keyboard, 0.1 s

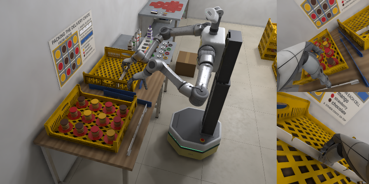R -97 1220 1828, -12 99 2, -94 -12 31, 1, tips 17 41 134, 26 58 136, 6 59 135, -11 46 60. L 21 1002 1292, 0 100 0, 99 0 -11, 104, tips 9 10 133, 25 -112 135, 6 -113 135, -11 -113 131. Base. Camera 2032, 2 63 78, 100 -2 0

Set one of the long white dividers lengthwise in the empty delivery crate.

R> r2 z4 thumb 0 -3 0 index 0 3 0 middle 0 2 0
